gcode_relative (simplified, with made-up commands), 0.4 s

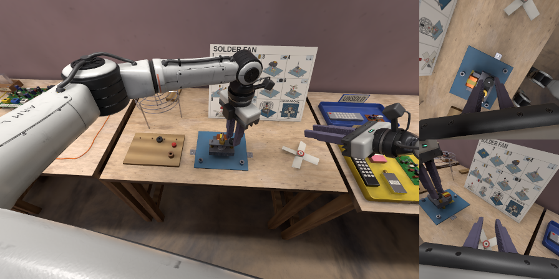R 587 -227 137, 58 58 -57, 71 -70 0, 32. L 528 24 99, 0 0 -100, -71 -70 0, 30. Base. Head 13 51. Camera 144 18 561, 61 14 -78, 23 -97 0

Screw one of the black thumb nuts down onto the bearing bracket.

T2 G91 G1 X0.1 Y0.3 Z8.8 A0.0 B0.4 C30.2 S29.6
